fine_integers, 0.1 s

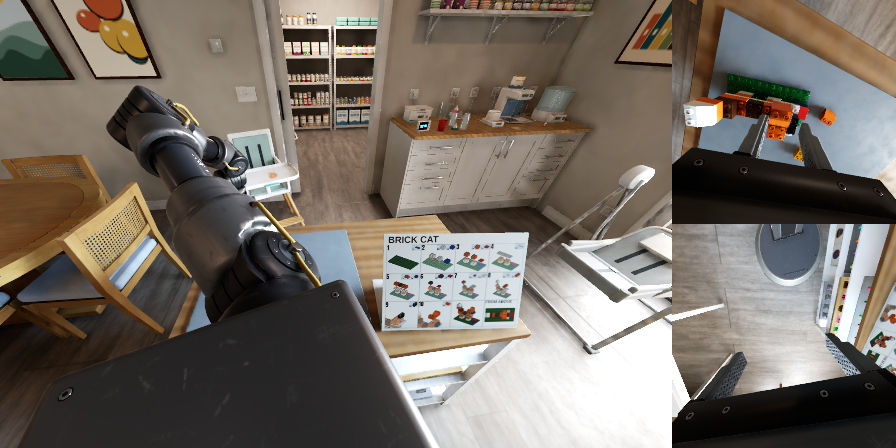R 364 -129 370, 0 0 -100, 0 100 0, 110. L 26 794 153, 0 0 -100, 100 -6 0, 44. Base. Head 67 39. Camera 83 80 691, 30 72 -63, 92 -39 0
36408,-12874,36959,-4,31416,-7,11000,2618,79365,15336,-22891,-21512,-13,4356,0,0,0,11712,6791

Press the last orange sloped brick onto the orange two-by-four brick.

36448,-12907,36933,-4,31419,5,11000,5818,78471,16512,-23719,-20598,-10,4356,-2,0,-2,11706,6791
